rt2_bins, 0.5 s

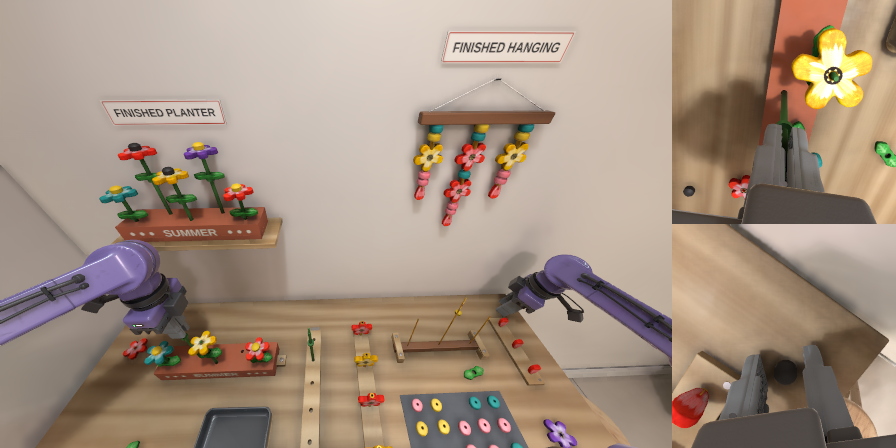R 403 -614 22, 21 14 -97, 56 -83 0, 30. L 460 263 155, 0 0 -100, -98 19 0, 6. Base. Camera 134 -20 642, 78 -18 -60, -22 -97 0

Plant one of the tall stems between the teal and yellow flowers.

0 128 128 126 129 127 128 175 128 128 127 128 128 128 255 128 128 128
